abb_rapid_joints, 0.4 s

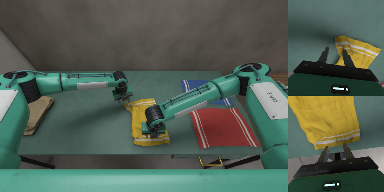R joints 83 22 -115 123 67 -71 105, 369 -45 884, 1 0 -100, 2 -100 0, 47. L joints 79 31 -102 93 77 -72 86, 594 129 884, 3 0 -100, 36 -93 1, 47. Torso joints 717. Base. Head 0 50. Camera 130 0 1504, 64 0 -77, 0 -100 0
T_ROB_R: MoveAbsJ [82.5,22.2,-115.0,123.0,67.3,-71.4,105.2], vmax, fine, tool0;
T_ROB_R: g_MoveTo 47.4;
T_ROB_L: MoveAbsJ [79.1,30.8,-102.4,92.8,77.4,-72.0,86.3], vmax, fine, tool0;
T_ROB_L: g_MoveTo 47.1;
Set_torso [716.5];
Set_base [0.0,0.0,0.0];
Set_head [-0.1,50.0];

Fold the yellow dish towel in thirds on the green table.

T_ROB_R: MoveAbsJ [79.9,13.2,-112.8,116.9,68.3,-72.7,106.8], vmax, fine, tool0;
T_ROB_L: MoveAbsJ [78.0,29.0,-101.7,87.3,79.1,-72.0,84.7], vmax, fine, tool0;
Set_base [-0.1,0.0,0.0];
Set_head [-0.1,50.1];
